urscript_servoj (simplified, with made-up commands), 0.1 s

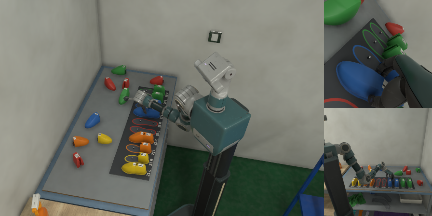R joints -22 14 71 90 -13 -88 63, -32 -629 64, -14 12 -98, -70 -71 1, 40, tips 14 18 124, 24 75 125, 6 71 125, -10 43 56, -22 41 51. Torso joints 903. Base. Camera 861 627 1519, -46 -57 -68, -81 58 7
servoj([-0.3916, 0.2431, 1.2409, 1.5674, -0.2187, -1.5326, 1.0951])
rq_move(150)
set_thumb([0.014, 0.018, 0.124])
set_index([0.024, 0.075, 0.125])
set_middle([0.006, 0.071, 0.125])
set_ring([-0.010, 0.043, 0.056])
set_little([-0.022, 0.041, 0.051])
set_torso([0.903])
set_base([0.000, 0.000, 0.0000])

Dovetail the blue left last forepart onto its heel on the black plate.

servoj([-0.3987, 0.2430, 1.2528, 1.6065, -0.2090, -1.5660, 1.0783])
rq_move(145)
set_thumb([0.014, 0.017, 0.124])
set_index([0.025, 0.077, 0.125])
set_middle([0.006, 0.073, 0.125])
set_little([-0.021, 0.041, 0.051])
set_base([0.000, 0.000, 0.0002])
